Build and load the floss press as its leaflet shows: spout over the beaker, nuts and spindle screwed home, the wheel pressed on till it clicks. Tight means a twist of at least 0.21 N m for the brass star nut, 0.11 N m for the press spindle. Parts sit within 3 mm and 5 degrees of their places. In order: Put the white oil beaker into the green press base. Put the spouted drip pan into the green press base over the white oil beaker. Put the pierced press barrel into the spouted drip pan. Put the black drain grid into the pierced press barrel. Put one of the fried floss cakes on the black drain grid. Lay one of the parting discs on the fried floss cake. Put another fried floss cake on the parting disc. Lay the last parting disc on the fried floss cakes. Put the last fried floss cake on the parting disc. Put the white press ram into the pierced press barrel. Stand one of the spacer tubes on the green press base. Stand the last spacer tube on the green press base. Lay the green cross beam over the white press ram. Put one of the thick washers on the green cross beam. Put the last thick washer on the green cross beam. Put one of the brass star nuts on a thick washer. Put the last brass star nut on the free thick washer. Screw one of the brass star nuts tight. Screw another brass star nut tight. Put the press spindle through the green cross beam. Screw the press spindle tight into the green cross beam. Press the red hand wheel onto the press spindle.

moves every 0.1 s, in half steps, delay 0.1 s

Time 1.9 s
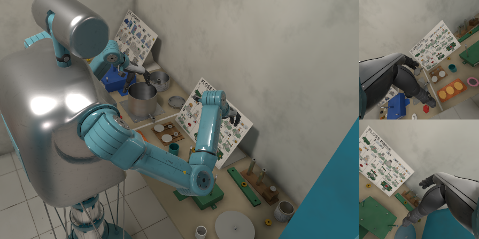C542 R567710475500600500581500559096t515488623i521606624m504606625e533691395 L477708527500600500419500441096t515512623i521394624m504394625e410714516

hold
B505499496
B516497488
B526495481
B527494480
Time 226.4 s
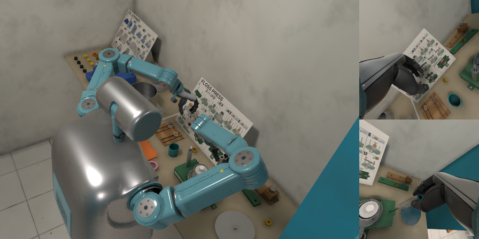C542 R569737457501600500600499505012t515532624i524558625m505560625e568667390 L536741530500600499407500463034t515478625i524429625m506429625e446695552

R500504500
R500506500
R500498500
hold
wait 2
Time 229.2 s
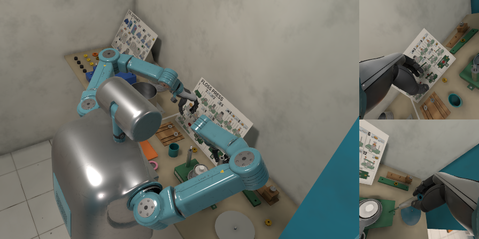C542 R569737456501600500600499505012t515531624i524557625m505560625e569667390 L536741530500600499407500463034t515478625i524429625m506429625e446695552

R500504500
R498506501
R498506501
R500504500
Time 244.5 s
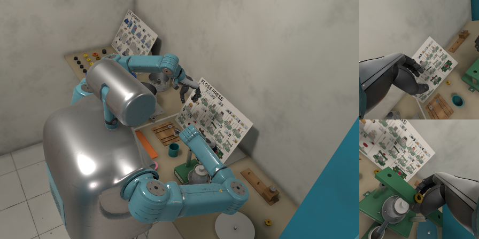C542 R555758476502600499585499553034t515522624i524571626m507571626e566714398 L536723530500600499407500463034t515478625i524429625m506429625e449698548

Rt504529491
R498498501
R500498500
R500500500
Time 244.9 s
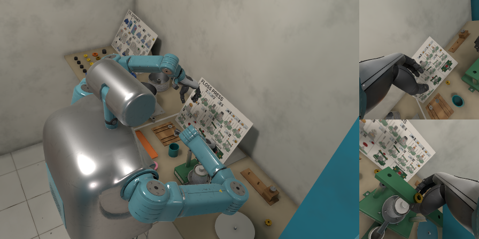C542 R556759476502600499585499553034t516522624i524571626m507571626e566714398 L536723530500600499407500463034t515478625i524429625m506429625e449698548

R499502498
R499504498
R498504501
R498504501
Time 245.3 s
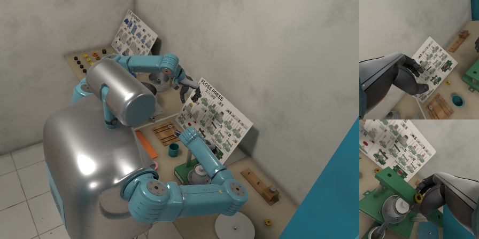C542 R556761476502600499585499553034t516522624i524571626m507571626e566715397 L536724530500600499407500463034t515478625i524429625m506429625e449698548

R498504501
R500506500
R500506500
R500504500
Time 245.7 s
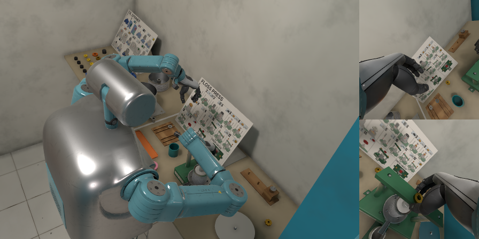C542 R556763476502600499585499553034t516522624i524571626m507571626e566716397 L536723530500600499407500463034t515478625i524429625m506429625e449698548

R499504498
R499506498e502498499
R499510498
R499514498
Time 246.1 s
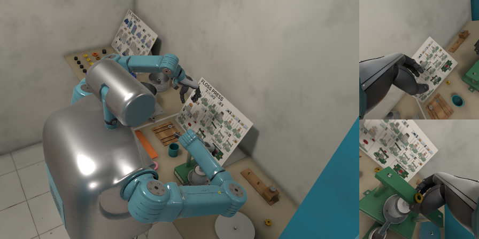C542 R556764476502600499585498553034t516522624i524571626m507571625e566717397 L536723530500600499407500463034t515478625i524429625m506429625e449698548

R500494500
hold
hold
hold
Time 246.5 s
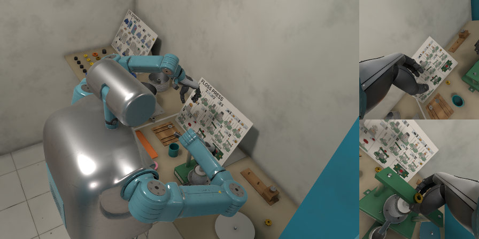C542 R556764476502600499585499553034t516522624i524571626m507571626e566717397 L536724530500600499407499463034t515478625i524429625m506429625e449699548

hold
hold
R500504500
R499514498
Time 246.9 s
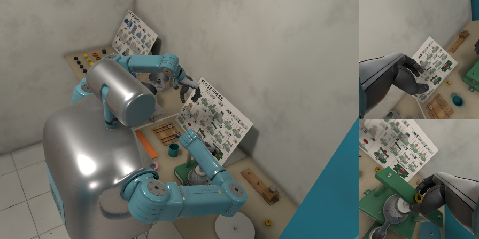C542 R556764476502600499585499553034t516522624i524571626m507571626e566717397 L536723530500600499407500463034t515478625i524429625m506429625e449698548

R497516499
R498508501
R498500501
hold
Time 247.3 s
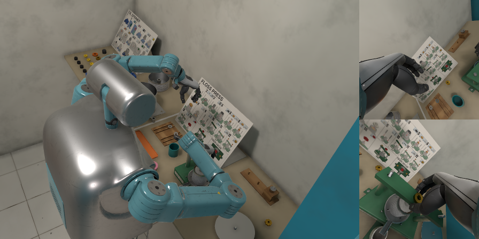C542 R556767476502600499585499553034t516522624i524571626m507571626e565718397 L536724530500600499407500463034t515478625i524429625m506429625e449698548

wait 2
R500500500t503522494i498488497m499489496
Rt501508499i499496499m500496499
Rt500499500i500501500m500501500
Rt500499500i500501500m500501500
Rt500499500i500502500m500502500
Rt500499500i500502500m500502500
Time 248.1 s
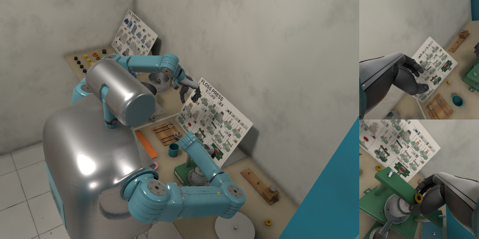C542 R556767476502600499585499553038t515519625i524573626m507573626e565718397 L536723530500600499407500463034t515478625i524429625m506429625e449698548

Rt500495500i500505500m500505500
Rt500493500i500506500m500506500
Rt500495500
Rt500498500
R500498500
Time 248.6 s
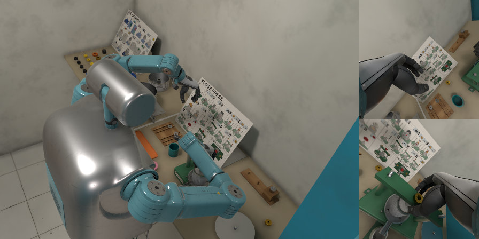C542 R556767476502600499585499553050t515514625i524579626m507579626e565718397 L536723530500600499407500463034t515478625i524429625m506429625e449698548

R500486500t500501500
R501470497
R505450491
R511436482
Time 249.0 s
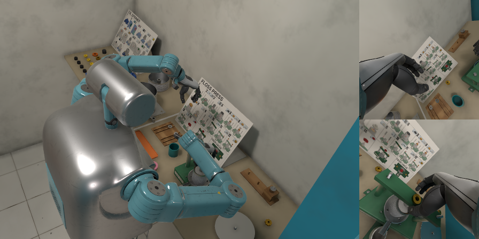C542 R556764476502600499585499553051t515514625i524579626m507580626e565717397 L536723530500600499407500463034t515478625i524429625m506429625e449698548

R528434459e527462463
R541440440
R546448431
R544456432
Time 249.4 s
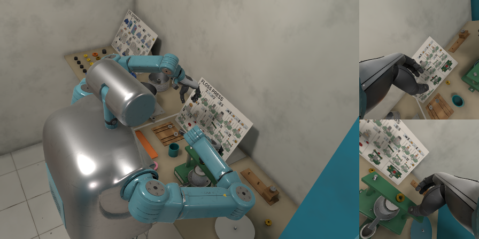C542 R561751468502600499585498553050t515514625i524579626m507580626e571710389 L536723530500600499407500463034t515478625i524429625m506429625e449699548

R534468445
R527478462
R515488480
hold
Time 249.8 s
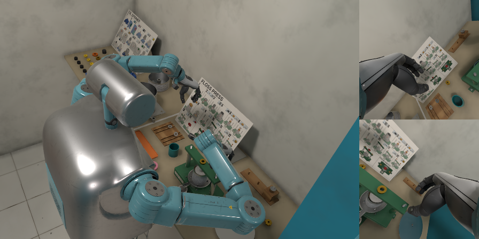C542 R568744457502600499585498553050t515514625i524579626m507580626e574706376 L536723530500600499407500463034t515478625i524429625m506429625e449699548

hold
hold
Lt500501500i500498500
Lt499508501i498490502m499508496
Lt500520502i497479502m499524477
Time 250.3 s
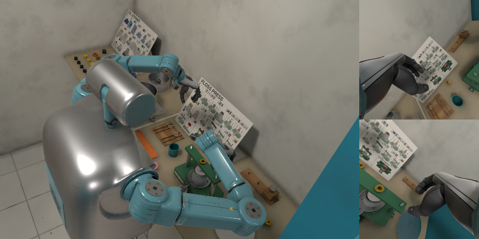C542 R569743455502600499585499553050t515514625i524579626m507580626e574706375 L536723530500600499407500463034t515478625i524428625m506429625e449699548

Lt500526500i493473499m500525462
Lt500526497i494477497m501515462
Li494487496m501505476
Li497495498
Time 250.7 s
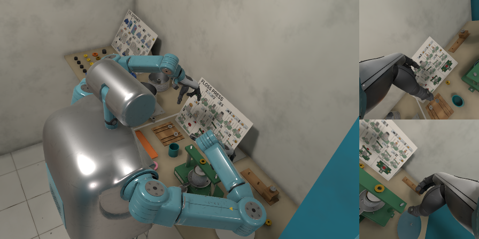C542 R569743455502600499585499553050t515514625i524579626m507580626e574706375 L536723530500600499407500463061t515504625i518399626m506455588e449698548

Li499498499m500501494
Lm500500496
R507506497t500502500i499499500m500498500 L498510505500496500500t501495501i500506501
R518516492500504500500t500508499i499496500m499495499 L495524513500490500500t501489502i500511501
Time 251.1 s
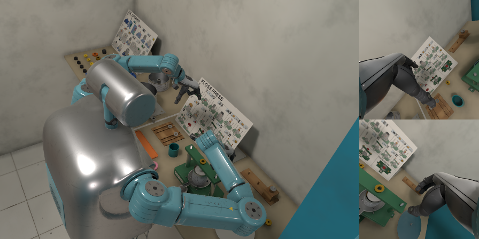C542 R569743456502600499585499553050t515514625i524579626m507580626e574706375 L536723530500600499407500463070t515512623i515397625m506457576e449698548

R535530486500508500500t500502499i500498499m500498499 L489546525500482500500t501486501i500510500
R551544481501512502500t500508499i500495499m500495499e498508470 L486566537500476500500t500487500
R562556476501514502500t500498500i500499500m500500501 L481584546500474500500t500490500i500507499
R570562475500514500500m500501500 L479592551502474499500t499489500i499510500
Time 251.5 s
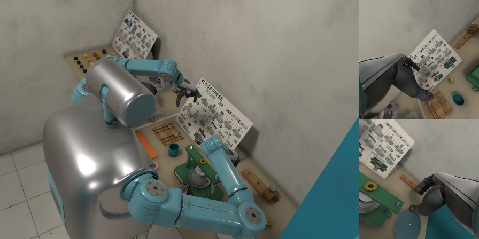C542 R576749453501600499588499548042t515519624i524576625m507576625e573708371 L534733535500600499412499453049t516497625i515410626m506457575e445702548

R572564474500512500500i500501500m500502500 L478596554502472499500t500489500i500511500
R573564471502512499500i500501500 L481598555500472500500t500490500i500511500
R575564471502514499500 L481596555500472500500t500491500i500511500
R573564471500514500500 L478596554502472499500t500491500i500506500e485524491
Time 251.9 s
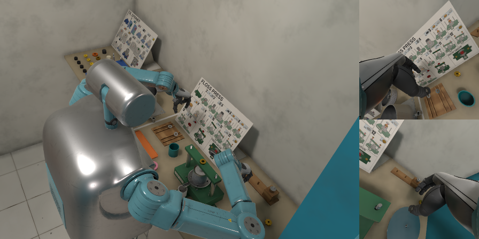C542 R591763447501600499592500539044t515518624i524576625m507577625e572712364 L530753547500600499423500436031t515485625i515422626m506457575e439709547

R574564473500514500500 L478598554502472499500t500501500
R574564473502514499500 L478596554502472499500t500497499i500507499m500500499
R574564473502512499500 L480598553500474500500t500498500i500502500
R574564473502512499500e496514511 L480596553500474500500t500496499i500503499
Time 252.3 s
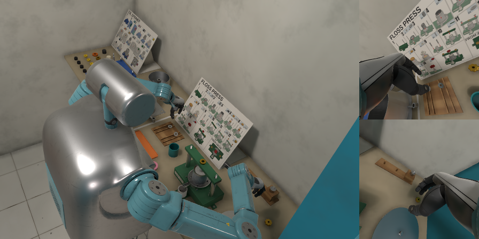C542 R606776441500600499596500530044t515517624i524576625m507577625e570716363 L525773558500600500438500421022t515480625i515429626m506457574e437715544

R572564474502514499500e496514520 L481590550502472499500t501492499i501507499m500500498
R572562474502514499500 L484578542502472499500t500499500i500499500m500500501
R568558476502514499500 L486560533502474499500
R559552480502512499500 L490540522502480499500
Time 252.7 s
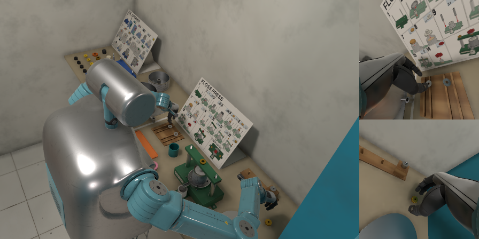C542 R622790435500600500598500520044t515517624i524576625m507577625e569719366 L521793569500600500455500411013t516473624i516435625m506457573e440722541

R546538486501512497500 L497520512502486499500
R531526490499510498500 L500508504
R515514495500508500500
hold
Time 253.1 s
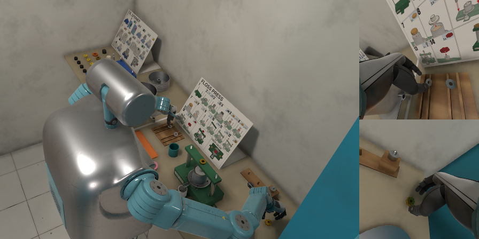C542 R632799431500600500599500512044t515517624i524576625m507577625e567723374 L520798572500600500465501406017t515476624i516430625m506457575e442726539

R501500502
hold
hold
hold
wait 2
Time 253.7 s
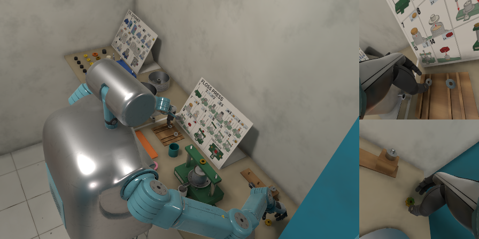C542 R633800431500600500599500510044t515517624i524576625m507577625e567723375 L520798572500600501465501406017t515476624i516430625m506457575e442726539

L501510502
L501522502498500501500
L500534500
L502540499
L500532500
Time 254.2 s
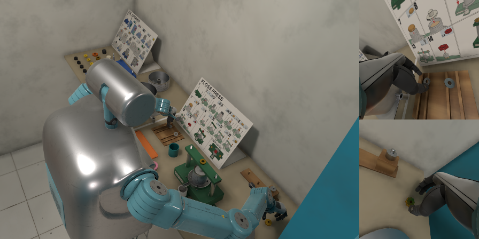C542 R633800431500600500599500510044t515517624i524576625m507577625e567723375 L520802572500600500465500406017t515476624i516430625m506457575e444727538

L500520500e510502498
Le507498501
hold
L498502501
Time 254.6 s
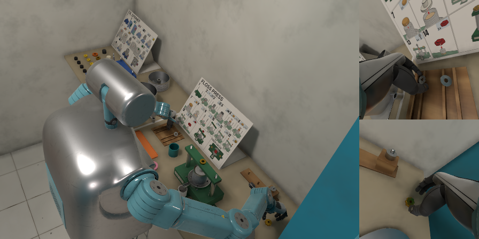C542 R633799431500600500599500510044t515517624i524576625m507577625e567723375 L520807572500600500465500406017t515476624i516431625m506457575e446729536

Li499498500
Lt500498500i499501500
Lt499495500i499503500
Lt500495500
Lt500496500i500503500
Lt500501500i500504500
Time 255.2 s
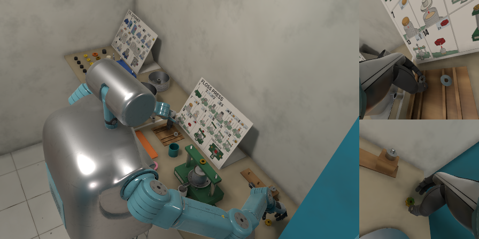C542 R633800431500600500599500510044t515517624i524576625m507577625e567723375 L520807572500600500465500406012t515472624i515434625m506457575e445729536

hold
Li500504500
Lt500498500i500501500
Lt500494499i500502499m500500498
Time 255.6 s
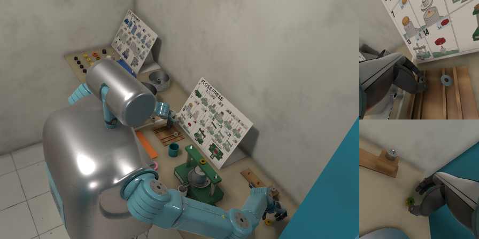C542 R633800431500600500599500510044t515517624i524576625m507577625e567723375 L520807572500600500465500406012t515474624i515437625m506457575e445729536

Lm500500497
Lt500494499i501503499m500500497
Lm500500497
Lm500500497
hold
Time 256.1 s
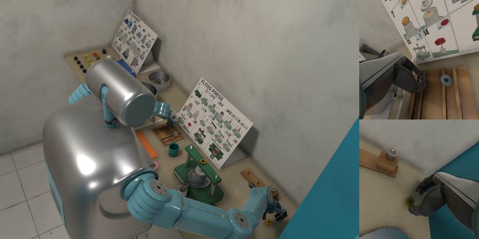C542 R633800431500600500599500510044t515517624i524576625m507577625e567723375 L520807572500600500465500406010t516471624i516437625m506457571e445729536

Lm500500498
hold
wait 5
L501488502
L501474497
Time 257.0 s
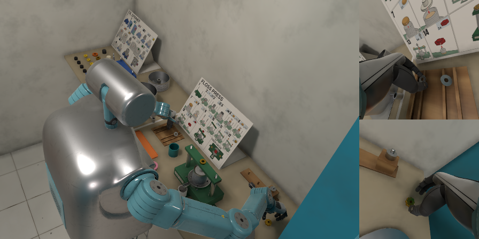C542 R633800431500600500599500510044t515517624i524576625m507577625e567723375 L520807572500600500465500406010t516471624i516437625m506457568e445729536

L505458482500506500500
L511450462500514500500
L519442441500520500500
L523442426498524501500
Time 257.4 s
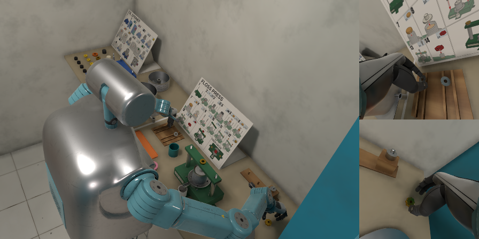C542 R633800431500600500599500510044t515517624i524576625m507577625e567723375 L521801570500600500462500407009t516471624i516437625m506457568e442726539

L525442419499526503500
L526444416500526500500i500504499e504484509
L526446416500528500500t501495499i500505499m500499499
L526446416498528501500i500506499m500499498
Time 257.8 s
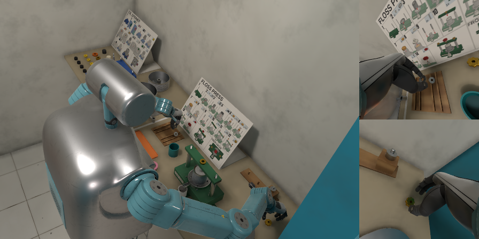C542 R633800431500600500599500510044t515517624i524576625m507577625e567723375 L526787552500600500444500417009t516471624i516437625m506457568e441723541

L527448415498526501500t500494499
L527448415498526501500m500500498
L527448415498526501500t500493498
L527448415500526500500t500496499i501504499e539492498
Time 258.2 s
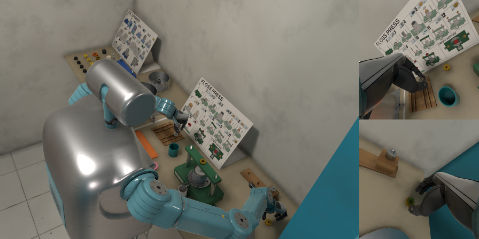C542 R633800431500600500599500510044t515517624i524576625m507577625e567723375 L532776534500600500429500429009t516471625i515437625m506456566e445721541

L527450413500526500500m500500501e545490497
L527450413500528500500
L527450413498528501500m500500502
L527450415498526501500
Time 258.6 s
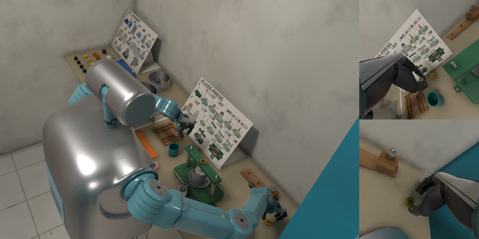C542 R633800431500600500599500510044t515517624i524576625m507577625e567723375 L537765515500600501417500445009t516471624i516437626m506456566e454720540

L523456426500526500500
L519464441500526500500
L513476461500522500500
L507486477500518500500
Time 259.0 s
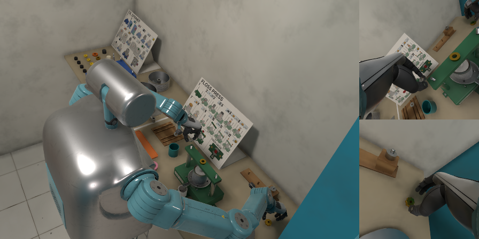C542 R633800431500600500599500510044t515517624i524576625m507577625e567723375 L541756501500600500408500460009t516471624i516437626m506456567e464719537

L501494488
hold
hold
hold
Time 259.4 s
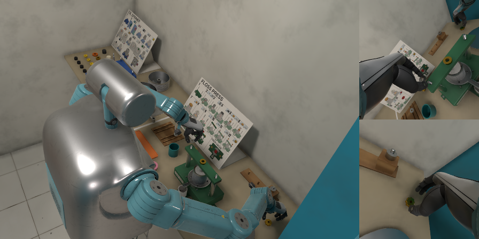C542 R633800431500600500599500510044t515517624i524576625m507577625e567723375 L543753496500600500405500469009t516471624i516437626m506456567e465718537

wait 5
L502500499
hold
hold
hold
L500502500
L503506501
L503510501
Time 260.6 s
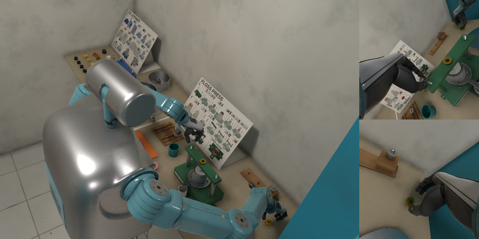C542 R633800431500600500599500510044t515517624i524576625m507577625e567723375 L543753496500600500405500469009t516471624i516437626m506456567e465718537

L503512501
L500512500
L500510500
L500510500
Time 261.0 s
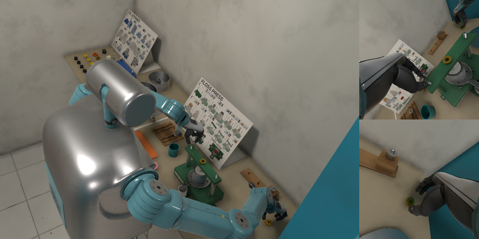C542 R633800431500600500599500510044t515517624i524576625m507577625e567723375 L543756496500600500405500469009t516471624i516437626m506456567e465719536

L500512500
L500512500
L500510500
L500510500
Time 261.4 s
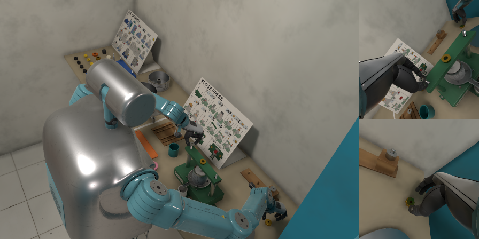C542 R633800431500600500599500510044t515517624i524576625m507577625e567723375 L543758496500600500405500469009t516471624i516437626m506456567e465720536

L500510500
L500508500
L500506500
L500504500
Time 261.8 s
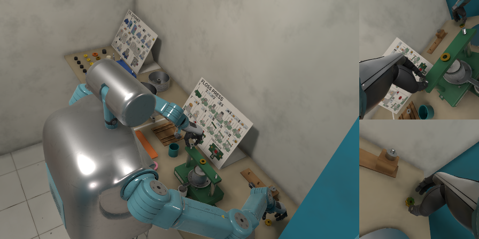C542 R633800431500600500599500510044t515517624i524576625m507577625e567723375 L543760496500600500405500469009t516471624i516437626m506456567e464721536

L500504500e500494504
L500504500
L500504500
L500506500
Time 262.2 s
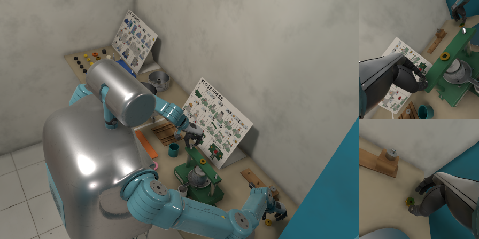C542 R633800431500600500599500510044t515517624i524576625m507577625e567723375 L543761496500600500405500469009t516471624i516437625m506456567e464721536

L500508500
L500508500i500505499
L500508500
L500508500
